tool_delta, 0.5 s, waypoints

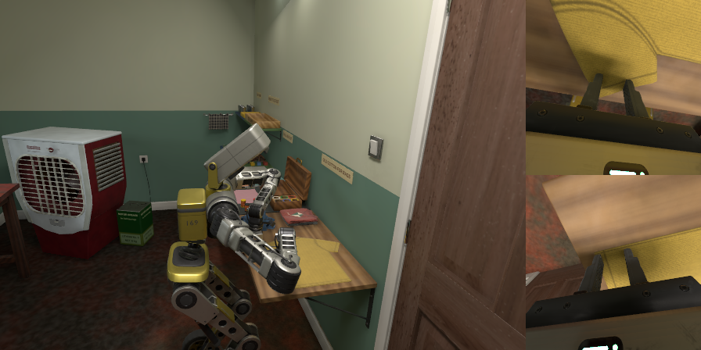R 105 800 1087, 0 100 0, -20 0 98, 34. L -16 806 1316, 0 100 0, 21 0 -98, 34. Base. Camera 1570, 1 31 95, 100 -3 0

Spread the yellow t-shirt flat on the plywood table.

R500501503500500502490 L500500502500500500489 B500500500
